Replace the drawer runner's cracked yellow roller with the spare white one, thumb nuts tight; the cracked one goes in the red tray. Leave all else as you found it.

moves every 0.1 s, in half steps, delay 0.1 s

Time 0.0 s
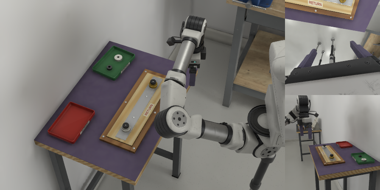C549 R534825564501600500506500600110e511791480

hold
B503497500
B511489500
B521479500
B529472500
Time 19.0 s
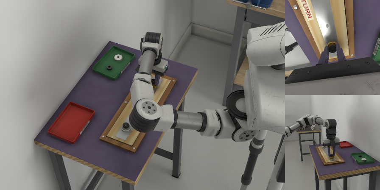C549 R498864587500600499403500525024e490803497

R499500501503384500500
R499500501501384501500e500500500
R500500500500382500500e497506500
R500500500500382500500
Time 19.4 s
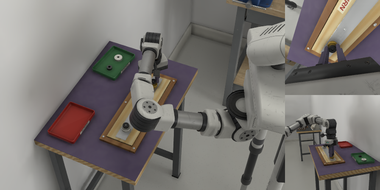C549 R498864587500600500418500443024e490804497

R500500500500384500500e500500500
R500500500501384499500e500502497
R500500500501384499500e497510500
R500500500501384501500e499504499
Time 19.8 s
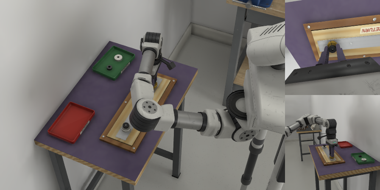C549 R498864587500600500489500401024e490803497

R500500500503384500500
R500500500501382499500e499504499
R500500500501390499510e497508497
R500500500501432499509
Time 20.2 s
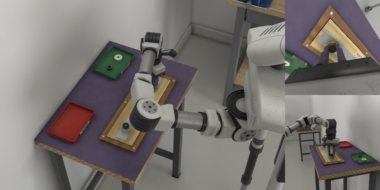C549 R498863587500600500566500425024e490803497

R500500500500474500500
hold
hold
hold
hold
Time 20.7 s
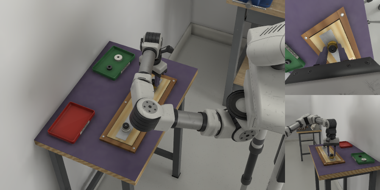C549 R498863587500600500574500433033e490803497

hold
R500500500500548500500
R500500500500596500500
R500500500500614500500
R500500500499616501500
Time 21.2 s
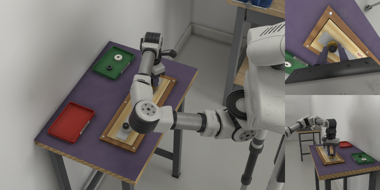C549 R498863587500600500529500404033e489807497

R500500500499616501500e490534504
R500500500500616500500
R500500500500616500500
R500500500500616500500
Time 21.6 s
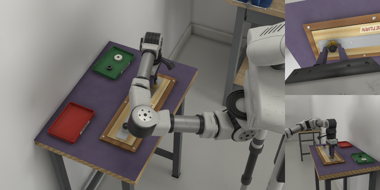C549 R498863587500600500447500415033e487814497

R500500500499616501500
R500500500499616501500
R500500500500618500500e497514500
R500502500500618500500e500500497
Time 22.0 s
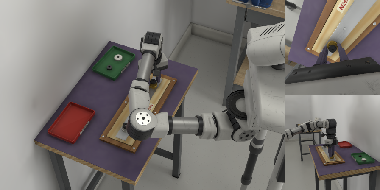C549 R498863587500600500401500485033e486818498

R500500500500616500500
R500500500499616501500
R500500500499616501500e500498497
R500500500500616500500e503486497
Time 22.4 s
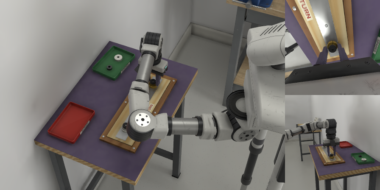C549 R498864588500600500424500565033e486818498

R500500500500616500500
R500500500499616501500
R500500500499616501500e501492499
R500500500499616501500
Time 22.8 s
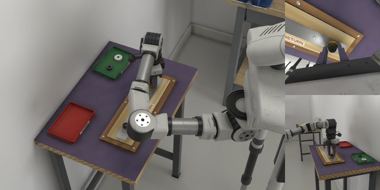C549 R498864588500600500499500600033e486818498

R499500499500616500500
R500502500500618500500e499508501
R500500500499616501500e503482497
R500498500499608501479
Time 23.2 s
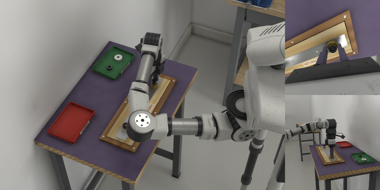C549 R498864587500600500575500566033e486818498

R500500500500568500500
R500502500500526500500
R500500500
hold
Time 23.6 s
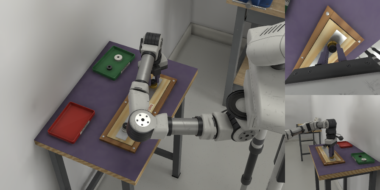C549 R498864587500600500591500541024e486819498

hold
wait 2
R500498500500454500500
R500498500500406500500
R500498500501384499500
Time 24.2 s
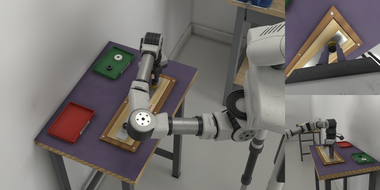C549 R498864587500600500573500568023e487816498

R500498500501384499500
R501498501501384499500
R501498501501384499500
R501498501501384499500
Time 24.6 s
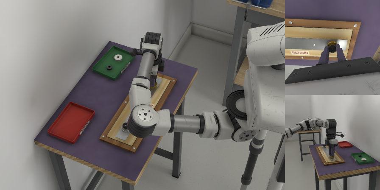C549 R498864587500600499497501600023e488810497

R500498500503384500500
R500500500503382500500
R500500500503382500500
R500500500503384500500e502496496
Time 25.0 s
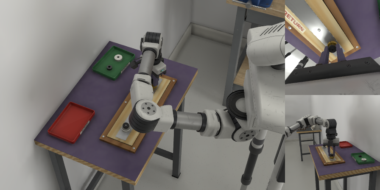C549 R498863587500600499422500563023e490803497

R500500500503384500500
R500498500503384500500e499504499
R500498500501384501500e499504499
R500500500501384499500
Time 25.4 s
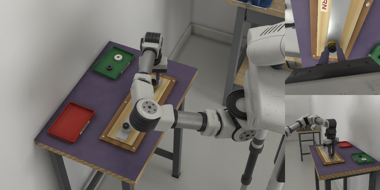C549 R498863587500600500401500483023e490804497

R500498500503384500500e501500499
R500498500500384500500e500500500
R500498500500382500500e496510501
R500498500500382500500e499502499
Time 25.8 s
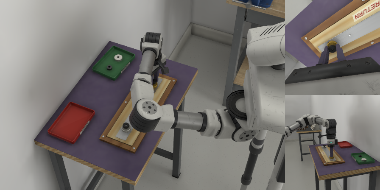C549 R498863587500600500449500414023e490804497

R500498500501384499500e503494500
R500498500501384499500e500500500
R500498500501384499500
R500498500501384499500e499504499
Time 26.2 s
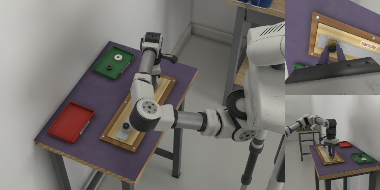C549 R498863587500600499531500405023e490802497

R500498500503390500510e499508499
R500500500501430501500
R500498500500474500500
hold
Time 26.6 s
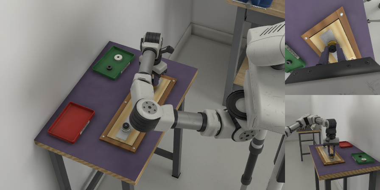C549 R498863587500600499574500433023e490803497

hold
R500500500
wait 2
R500500500500548500500
R500500500500594500500
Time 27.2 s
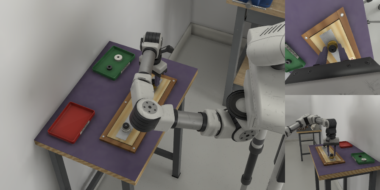C549 R498863587500600500572500430033e490804497

R500502500500614500500
R500502500500616503500e489538502
R500500500500616503500
R500500500499616501500
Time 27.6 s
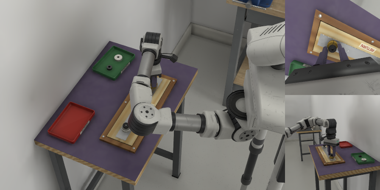C549 R498863587499600500497500400033e488811497

R500500500497616500500
R500500500500618500500
R500500500500618500500
R500500500500616500500e494530505
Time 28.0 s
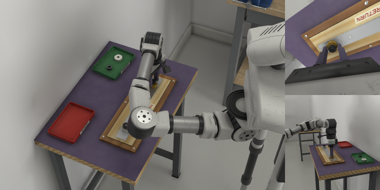C549 R498863587500600500422500437033e487817497

R500500500499616501500e499506501
R500502500499616501500e501492499
R500500500499616501500
R499500501500616500500
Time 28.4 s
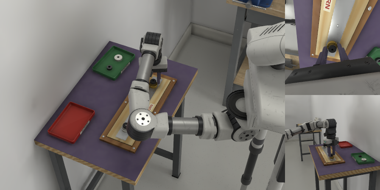C549 R498863587500600500401500517033e486818498

R499500501500616500500e501492499
R500500500499616501500
R501500499499616501500
R500502500500616500500e500506503
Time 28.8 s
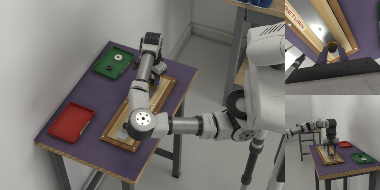C549 R498863587500600500448500585033e486819498

R500500500500616500500e503486497
R500498500499616501500
R500500500499618501500
R500502500499618501500e500500500
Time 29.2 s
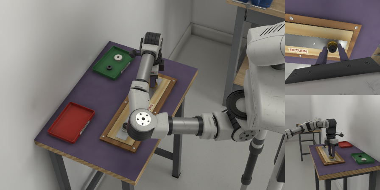C549 R498863587500600500530500595033e486819498

R500500500499616501500e503484497
R500500500499608501479
R500500500500568500500
R500500500500526500500
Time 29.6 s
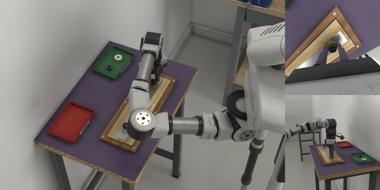C549 R498864588500600500589500545033e486819498

hold
R500500500
hold
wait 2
R500500500500452500500
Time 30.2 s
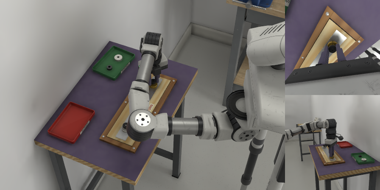C549 R498863587500600500591500540024e486819498

R500500500501404499500
R500500500501386499500
R500500500501384499500
R500500500501384499500
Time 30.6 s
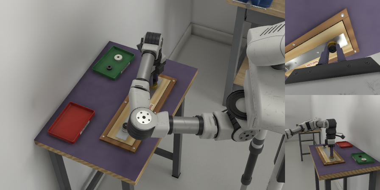C549 R498863587499600500548500588024e487813497

R500500500501384499500
R501500501501384499500
R501500501503384500500
R501500501503384500500
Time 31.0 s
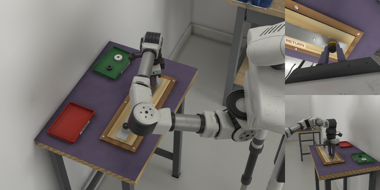C549 R498863587500600499465501594023e489807497

R500500500503384500500
R500500500503382500500e502496496
R500500500503382500500
R500500500503384500500e501498499
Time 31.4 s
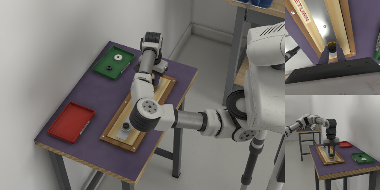C549 R498863587500600499406500535023e490803497

R500500500501384501500e499506499
R500500500500384500500
R500500500501384499500e499502499
R500500500503384500500e499504499
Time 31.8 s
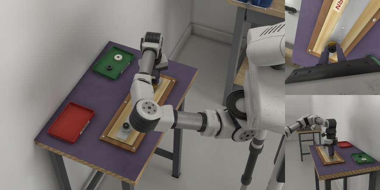C549 R498863587500600500412500453023e490803497

R500500500501384499500e501496499
R500500500501382499500e500502500
R500500500501382499500e501498499
R500500500501384499500e497510500
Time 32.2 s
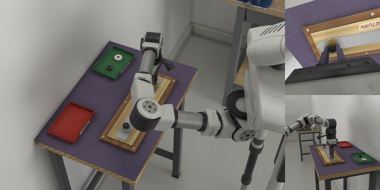C549 R498863587500600500478500402023e490803497

R500500500500384500500e499502499
R499500501500384500500
R500500500503390500500e501496499
R500498500503430500500e495518497
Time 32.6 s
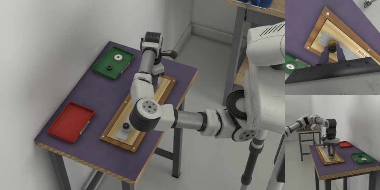C549 R498863587500600499559500419023e491802496

R500496500500474500500
hold
R500498500
hold
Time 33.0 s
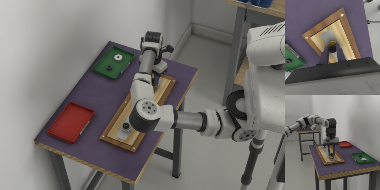C549 R498862587500600500574500433023e490803497

hold
hold
R500488500
R498476494
R487474474
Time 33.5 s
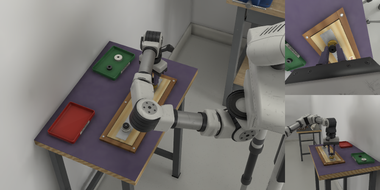C549 R498860587500600500574500433023e491802496

R476482449
R465492424
R457502412
R461518420
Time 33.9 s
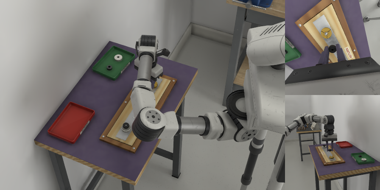C549 R491858573500600500574500433023e494803481

R471534437
R482540465e505528466
R491536484
R496526496
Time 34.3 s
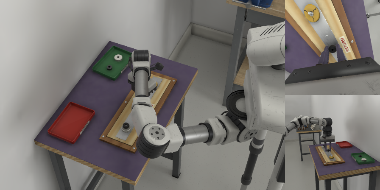C549 R486865564500600500574500433023e496808473

R500516497500500500515
R500508500
hold
hold
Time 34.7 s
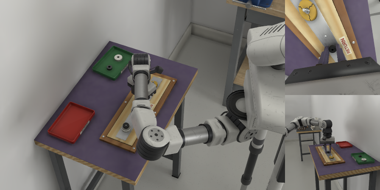C549 R486867564500600500574500433024e496809473

hold
hold
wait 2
R500488500
R501474501
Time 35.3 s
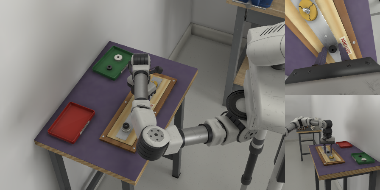C549 R486867564500600500574500433038e496809473

R506462510
R513458523500500500513
R521466548
R534478571
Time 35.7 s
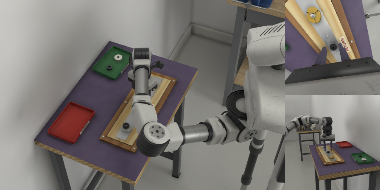C549 R488859567500600500574500433038e495804478

R539494583e477490582
R539506580
R530520561
R517530541
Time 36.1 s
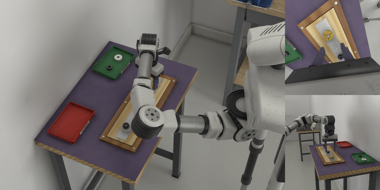C549 R496859584500600500574500433051e491802494

R509534519
R502532506
R500524500
R500514500
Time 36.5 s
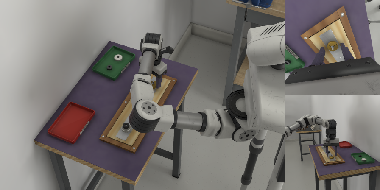C549 R498866587500600500574500433051e490805496

R500506500
hold
hold
R500500500500500500473
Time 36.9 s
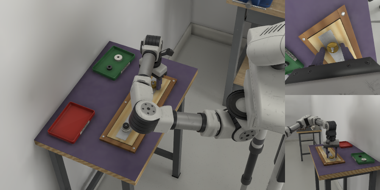C549 R498867587500600500574500433051e490805496

hold
hold
hold
hold
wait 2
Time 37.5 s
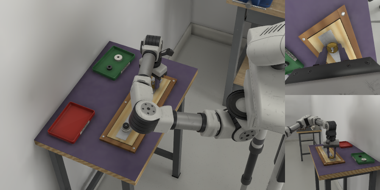C549 R498867587500600500574500433034e490805496

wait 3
R500484500
R499468499
R496454498
R488448492
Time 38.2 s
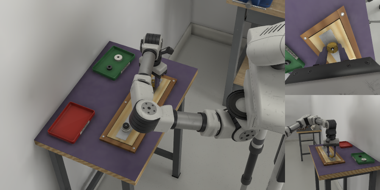C549 R498863587500600500574500433034e491802496

R463456477
R436470464e506504465
R415484453e504514459
R407492446500498500500e504516459
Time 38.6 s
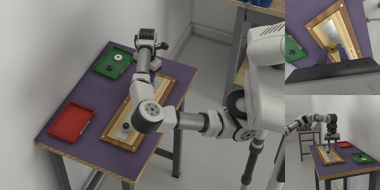C549 R488854582500600500574500433034e492802489

R404498443500496500500
R404500443499494501500
R403500445499492501500
R403498445500490500500
